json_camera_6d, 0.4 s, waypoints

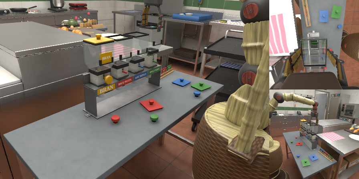R 95 -349 1175, -3 91 42, 74 31 -60, 90. Base. Camera 566, 3 -90 -43
{"arm": {"position": [0.095, -0.349, 1.175], "rotation": [0.674, -0.294, 0.678, 0.738, 0.306, -0.601], "gripper": 0.090}, "base": [0.000, 0.000, 0.000]}

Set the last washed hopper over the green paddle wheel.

{"arm": {"position": [0.102, -0.344, 1.175], "rotation": [0.672, -0.274, 0.688, 0.737, 0.340, -0.585], "gripper": 0.086}, "base": [0.000, 0.000, 0.000]}
